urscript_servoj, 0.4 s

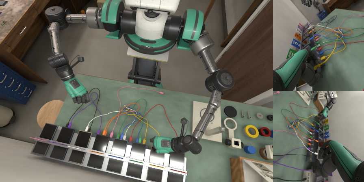R joints 94 86 -81 120 97 -54 -39, 476 -282 235, 34 -16 -93, 43 90 0, 14, tips 17 27 106, 18 67 107, 6 44 74, -10 40 66, -22 39 59. L joints 80 38 -75 64 110 -69 -67, 591 155 116, 3 -3 -100, -10 99 -3, 0, tips 18 -35 106, 19 -55 107, 6 -45 62, -10 -43 56, -22 -42 51. Torso joints 263. Base. Camera 671 56 909, -41 -9 -91, -20 98 0
servoj([1.6428, 1.4928, -1.4183, 2.0875, 1.6860, -0.9399, -0.6789]) # right
rq_move(218) # right
set_thumb([0.017, 0.027, 0.106]) # right
set_index([0.018, 0.067, 0.107]) # right
set_middle([0.006, 0.044, 0.074]) # right
set_ring([-0.010, 0.040, 0.066]) # right
set_little([-0.022, 0.039, 0.059]) # right
servoj([1.3897, 0.6605, -1.3010, 1.1238, 1.9279, -1.2121, -1.1651]) # left
rq_move(254) # left
set_thumb([0.018, -0.035, 0.106]) # left
set_index([0.019, -0.055, 0.107]) # left
set_middle([0.006, -0.045, 0.062]) # left
set_ring([-0.010, -0.043, 0.056]) # left
set_little([-0.022, -0.042, 0.051]) # left
set_torso([0.263])
set_base([0.000, 0.000, 0.0000])

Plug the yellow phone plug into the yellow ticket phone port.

servoj([1.6429, 1.4940, -1.4181, 2.0885, 1.6862, -0.9397, -0.6790]) # right
rq_move(217) # right
set_thumb([0.017, 0.026, 0.106]) # right
set_middle([0.007, 0.044, 0.074]) # right
servoj([1.3870, 0.6752, -1.2997, 1.1514, 1.9247, -1.2073, -1.1518]) # left
rq_move(255) # left
set_thumb([0.021, -0.055, 0.095]) # left
set_index([0.023, -0.037, 0.094]) # left
set_middle([0.006, -0.045, 0.063]) # left
set_ring([-0.010, -0.043, 0.055]) # left
set_base([0.000, 0.000, -0.0001])
